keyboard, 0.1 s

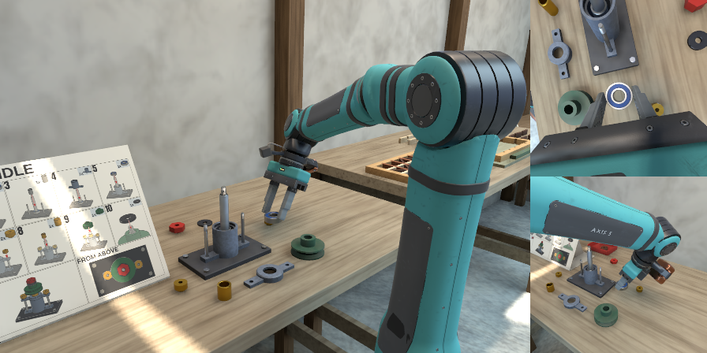R 22 418 1009, -34 89 -30, -66 0 75, 46. Base. Camera 489, 0 31 95, 100 0 0

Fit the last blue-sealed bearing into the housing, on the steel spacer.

> a11 r21 s10 x10
